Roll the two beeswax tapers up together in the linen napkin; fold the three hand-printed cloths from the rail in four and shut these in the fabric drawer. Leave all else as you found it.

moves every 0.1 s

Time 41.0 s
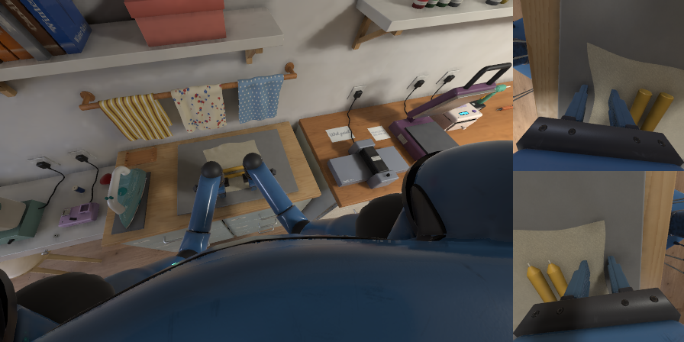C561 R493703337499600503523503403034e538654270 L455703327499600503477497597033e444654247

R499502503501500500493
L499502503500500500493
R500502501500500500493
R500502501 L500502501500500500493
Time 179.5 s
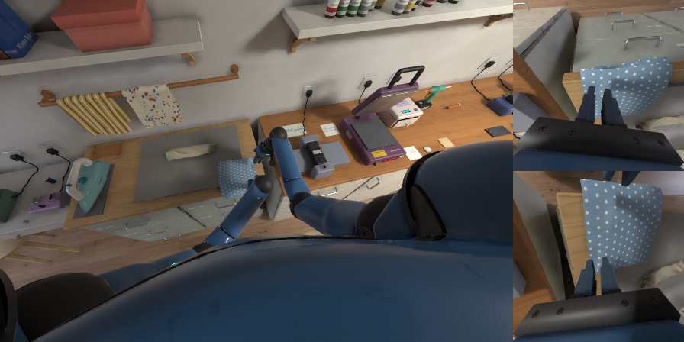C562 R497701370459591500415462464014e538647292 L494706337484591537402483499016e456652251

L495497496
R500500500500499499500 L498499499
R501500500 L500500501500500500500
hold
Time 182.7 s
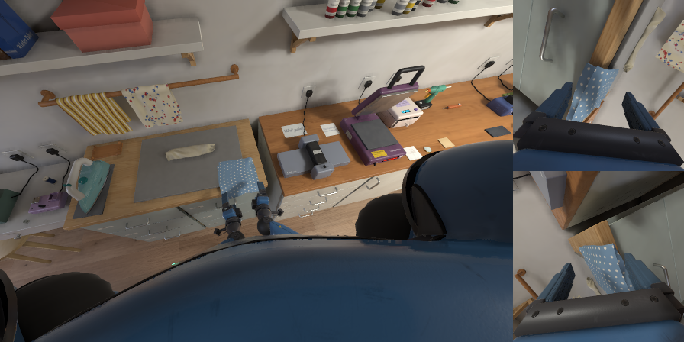C562 R499711332487547588490587452090e569651242 L461713321475540588469410531090e427653217

R490518495516493494500 L496511502508506513500
R491515496516493494500 L497510503508506513500
R493511498516493495500 L498508504507505512500
R495506500514494495500 L499505504507504511500
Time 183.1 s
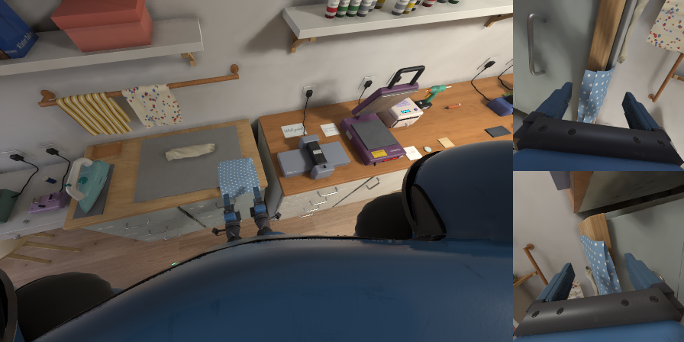C562 R496717331481528594500596472090e564653248 L460717322477526594487404523090e431654220

R496503503512496497500 L498503506506503509500
R496503509508498499500 L497502512506502504500
R496502515505499501500 L497502515505500501500
R496501517505500501500 L496501516504500501500
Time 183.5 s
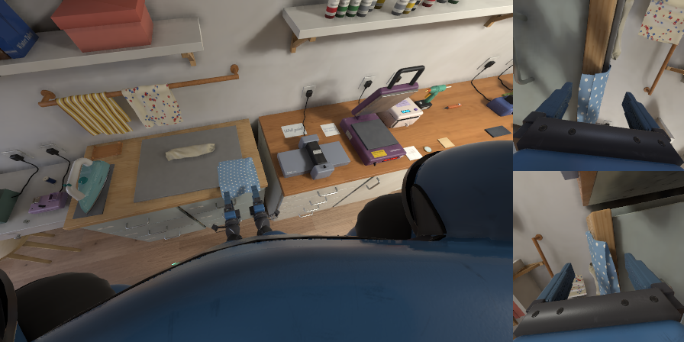C562 R493718336477514596503599486090e557654251 L459718328478514596496401514090e436655225

R497500516504500501500 L496500515504500501500
R498499512502500501500 L497500511
R499499507501500500500 L499499507502500500500
hold
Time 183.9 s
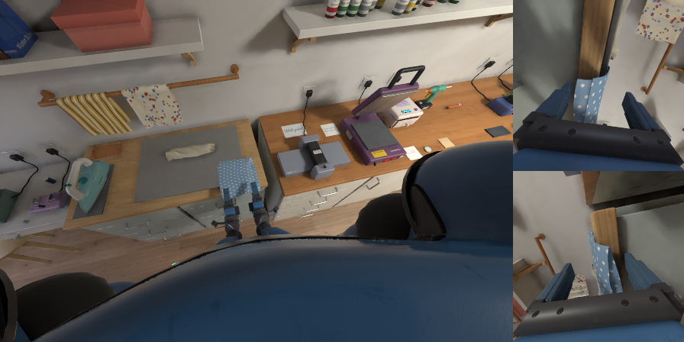C562 R492718340477510597502599490090e552655252 L458718332478510597497401510090e440655229

R500500501 L500500500
R500500500 L500500500
hold
hold
R500500499500500500494 L500500499500500500494
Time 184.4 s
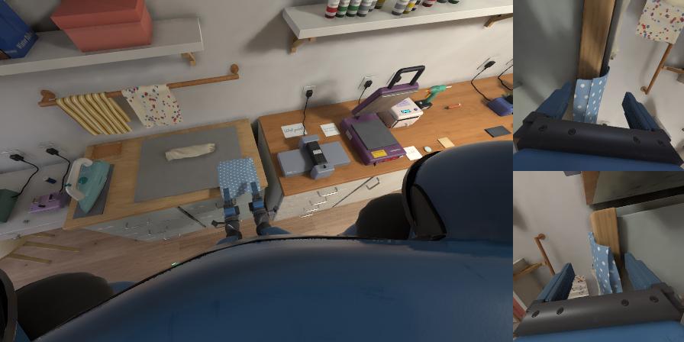C562 R492718340477510597502599490090e552655253 L458718332478510597497401510090e440655229

R500499498 L500499498
R501498497 L501498497
R501498496500500500494 L501498496
R501498495 L501498495
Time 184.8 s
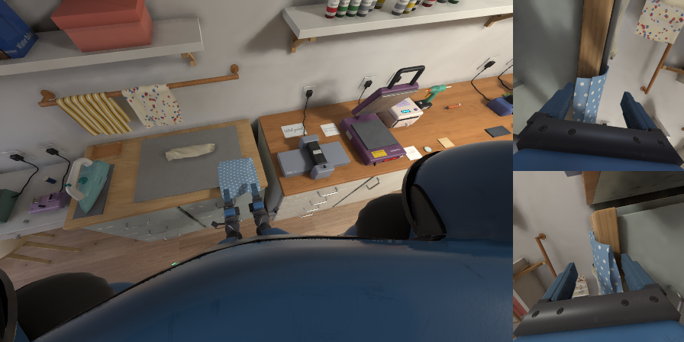C562 R493718339477510597502599490079e553655252 L458718331478510597497401510084e439655228

R502498495500500500494 L501498495500500500494
R501498496 L501498496
R500497498501500500494 L501498497500500500494
L500498499
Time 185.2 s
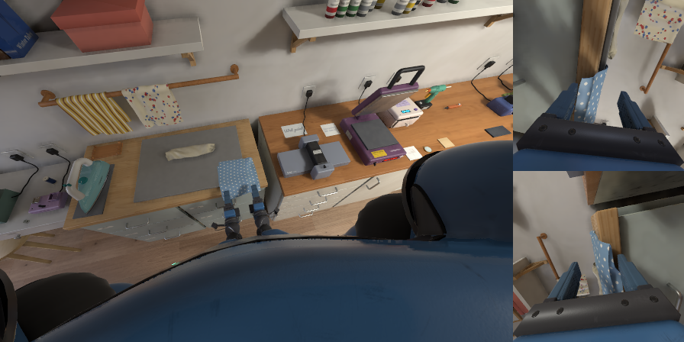C562 R493717337477510597502600490067e555654252 L459717329478510597497401510072e438655227

R500500501500500500494 L500499501500500500494
R499500503 L499500504
R498500506500500500494 L499500506500500501494
R499500507 L499499506
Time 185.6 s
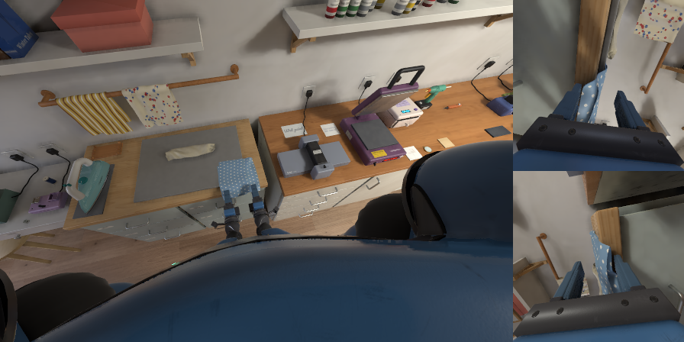C562 R493717339477510597502600490055e554655252 L458717331478510597498401510060e438655227

R499499506500500500494 L498500506500500500494
hold
R500500500500500500494 L500500501500500500494
hold
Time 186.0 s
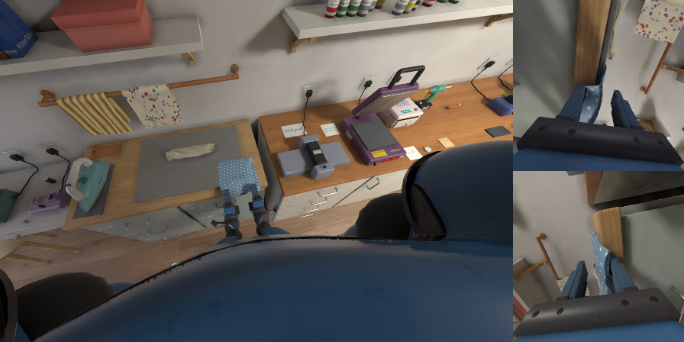C562 R493717340477510597502600490043e553655252 L458717332478510597498401510048e439655228

R500500500500500500494 L500499499500500500494
hold
R500500500500500500494 L500500500500500500494
hold
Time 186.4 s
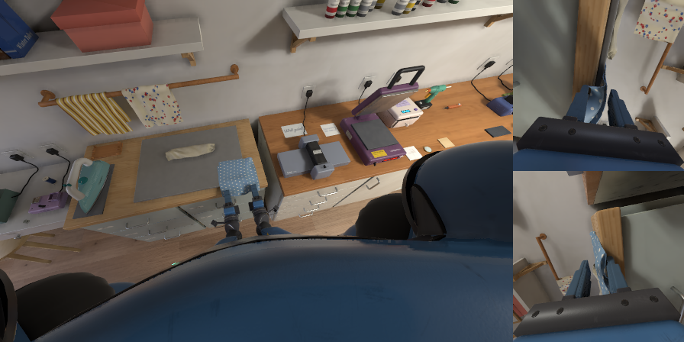C562 R492717340477510597502600490031e553655252 L458717332478510597498401510036e439655228

R500500500500500500494 L500500500500500500494
hold
R500499500500500500494 L500500500500500500494
hold
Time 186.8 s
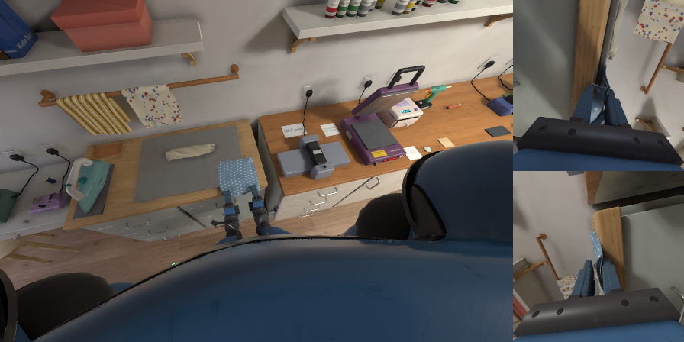C562 R492717340477510597502600490019e553655252 L458717332478510597498401510025e439655228

R500500500500500500497 L500499500500500500494
hold
L500500500500500500496
hold
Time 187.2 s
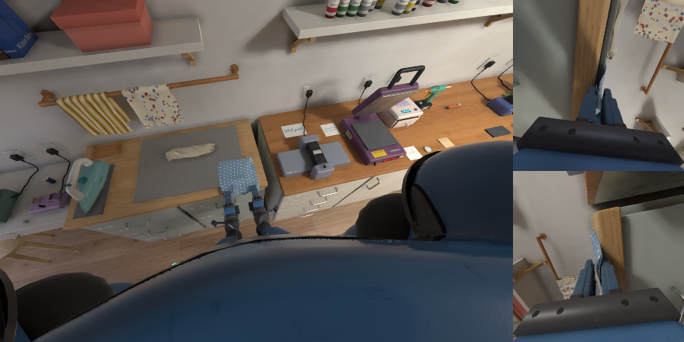C562 R492717340477510597502600490016e553655252 L458717332478510597497401510015e439655228

hold
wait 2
R500500499500500500484 L500500500500500500493
L500500500500500500493
R500500500 L500500500500500500495
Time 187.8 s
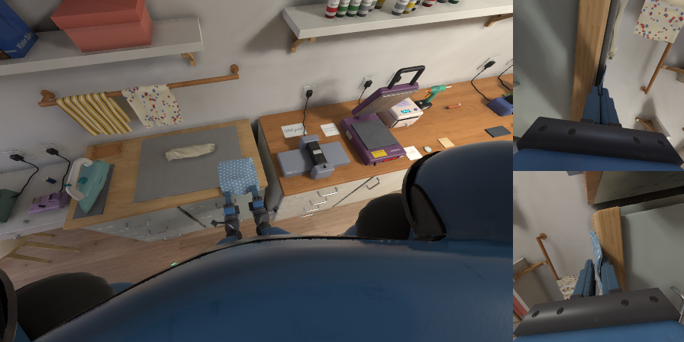C562 R492717340477510597502600490016e553655252 L458717332478510597498401510006e439655228

hold
hold
hold
hold
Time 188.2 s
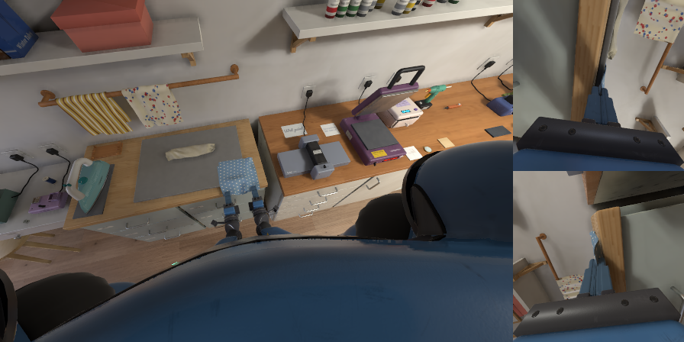C562 R492717340477510597502600490003e553655252 L458717332478510597497401510004e439655228

hold
hold
R502497494497500500500 L501497494497500499500
R504494489494500499500 L502494489494499499500
R505491485492500498500 L503491485492499498500
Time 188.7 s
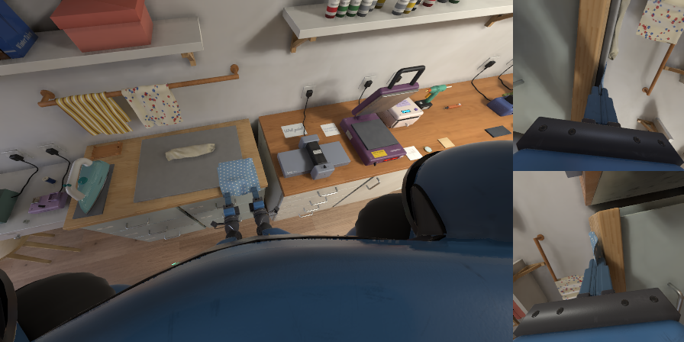C562 R493716338478515596503599486003e558654249 L458716329477515596496401514004e436654224

R505488482490500498500 L503488482490500498500
R505486482488500497500 L503486481488500497500
R504484483487500497500 L504484483487500497500
R504482484486500497500 L504483485485500497500
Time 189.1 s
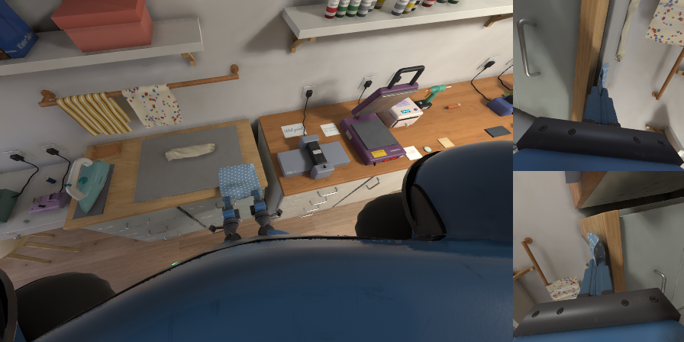C562 R495710330479532592507595468003e570651245 L460710322478533592492405532004e427652215

R504482486485500496500 L503482486485500496500
R502483488485500497500 L502482488486500496500
R502484490486500497500 L502484490487500497500
R502487493490500497500 L502488493489500498500
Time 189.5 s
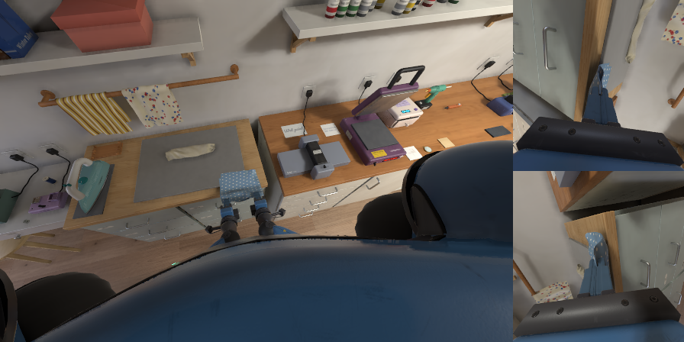C562 R497702325481553582512585448003e577648241 L461702316480553583487415551004e422650209

R501491496493500498500 L501491496492500499500
R500496499
R500499500499500500500 L500499500
hold
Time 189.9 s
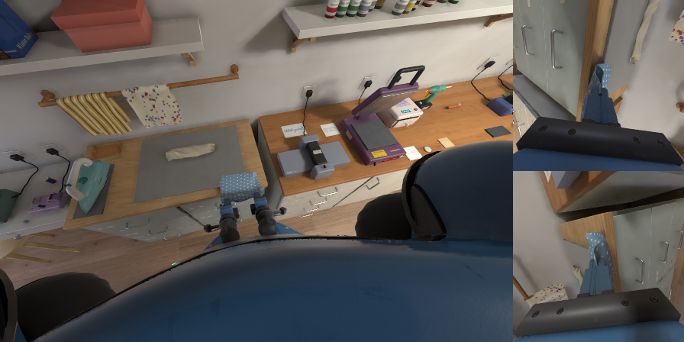C562 R497699323482559579513581443003e577648240 L462699315481559579487419557004e422650209

hold
hold
hold
L499500500
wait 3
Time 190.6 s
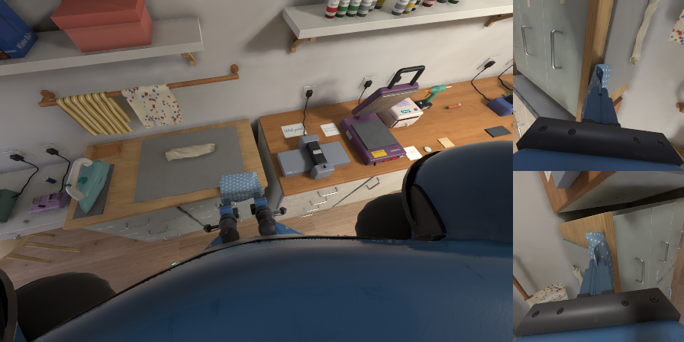C562 R497699323482559579513581443003e577648240 L461699315481559579487419557004e422650208

R501498497496500499500 L501498497496500499500
R501496494492500498500 L502495494493501498500
R501493495490500497500 L501493495490501497500
R500491500488500497500 L500491499488500497500
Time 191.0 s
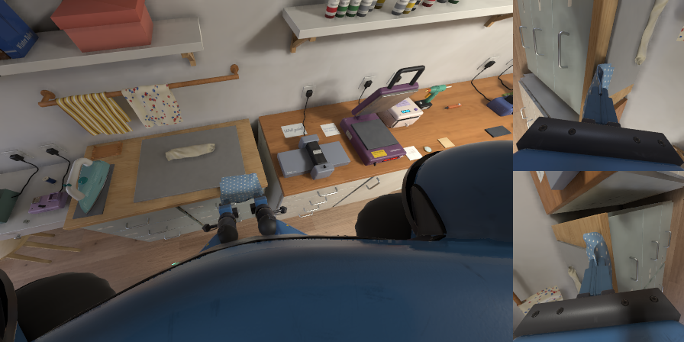C562 R497698322483566573515575435003e576648240 L462698313483566573485425565004e423650208

R498489507486500497500 L499489507486499497500
R497488513485500497500 L497488514485500497500
R496491517485500496500 L496491518485500496500
R495496519485500496500 L496495519485500496500
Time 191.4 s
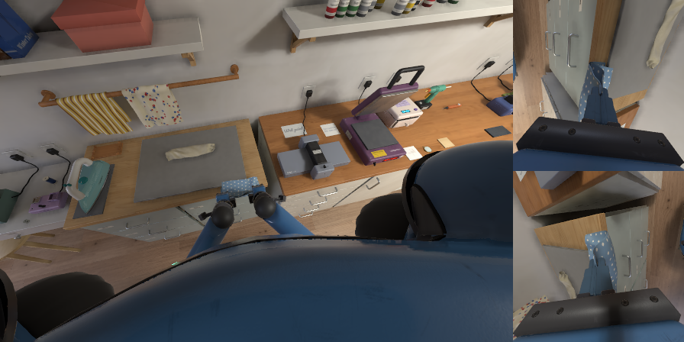C562 R496693327487581556518558421003e564652241 L461693318487581557481442579004e432653214

R495499521485500496500 L496498521485500497500
R495500523486500497500 L495500522485500497500
R495500523486500497500 L494501523486500497500
R495501522486500496500 L495502523486500497500
